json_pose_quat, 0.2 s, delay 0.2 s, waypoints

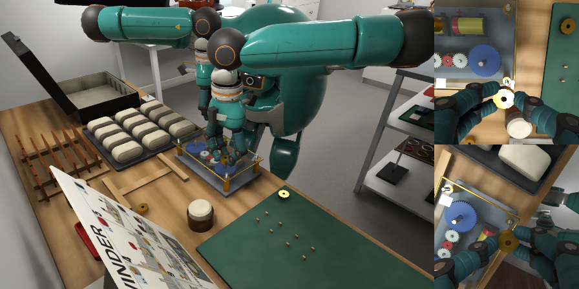R 335 -66 916, 0 0 -100, -99 -17 0, 14, tips 0 -16 145, 12 15 147, -12 14 146. L 501 67 915, -1 0 -100, 41 91 0, 14, tips 0 15 145, 12 -15 147, -12 -17 147. Base. Camera 953 273 1291, -73 -37 -57, -45 89 -1
{"right": {"position": [0.335, -0.066, 0.916], "rotation": [0.002, -0.765, 0.644, 0.001], "gripper": 0.014, "thumb": [0.000, -0.016, 0.145], "index": [0.012, 0.015, 0.147], "middle": [-0.012, 0.014, 0.146]}, "left": {"position": [0.501, 0.067, 0.915], "rotation": [0.004, -0.210, -0.978, -0.001], "gripper": 0.014, "thumb": [0.000, 0.015, 0.145], "index": [0.012, -0.015, 0.147], "middle": [-0.012, -0.017, 0.147]}, "base": [0.000, 0.000, 0.000]}

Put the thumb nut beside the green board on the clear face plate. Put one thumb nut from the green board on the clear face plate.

{"right": {"position": [0.332, -0.074, 0.914], "rotation": [0.002, -0.777, 0.629, 0.001], "gripper": 0.000, "thumb": [0.000, -0.006, 0.140], "index": [0.012, 0.006, 0.143], "middle": [-0.012, 0.006, 0.143]}, "left": {"rotation": [0.005, -0.210, -0.978, -0.003], "gripper": 0.000, "thumb": [0.000, 0.003, 0.140], "index": [0.012, -0.006, 0.143], "middle": [-0.012, -0.008, 0.144]}, "base": [-0.001, 0.000, 0.000]}
